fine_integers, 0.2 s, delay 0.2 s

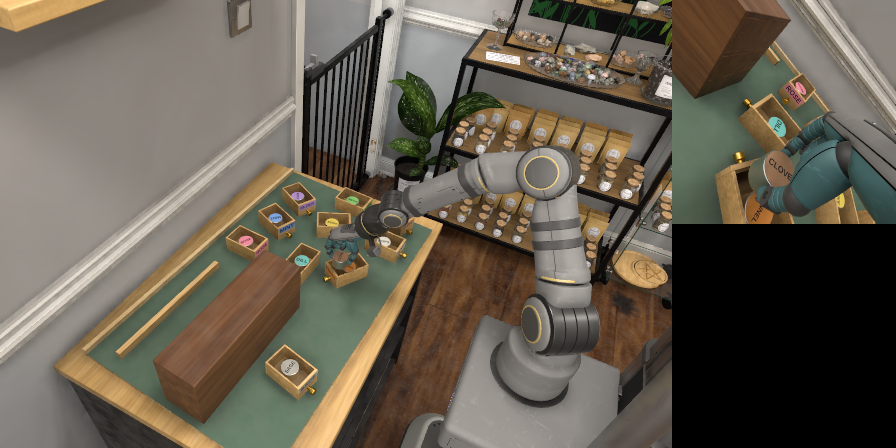R 522 -103 88, -1 0 -100, 100 4 -1, 20, tips 13 17 104, 12 61 105, 6 37 56. Base. Camera 220 651 939, 29 -68 -68, -89 -45 7
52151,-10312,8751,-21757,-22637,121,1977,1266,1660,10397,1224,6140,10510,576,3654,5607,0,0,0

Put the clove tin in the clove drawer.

50310,-21723,8994,-21215,-23133,60,533,1355,3014,10108,1367,4760,10221,564,3759,5294,6,1,0
